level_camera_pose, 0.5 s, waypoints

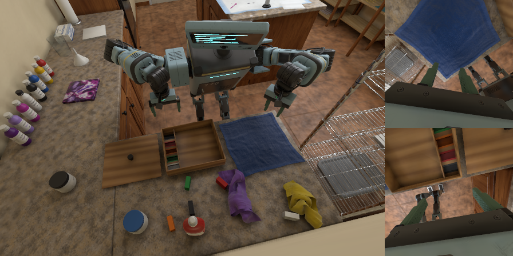R -161 684 584, 0 100 0, -98 0 -19, 110. L 334 665 549, -1 100 0, -76 -1 65, 50. Base. Camera 1763, -4 82 57, 100 5 0
R460671396500600500402500481110 L584666387499600500424499565050 B500500500

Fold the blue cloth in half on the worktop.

L604674381500600501475499597050
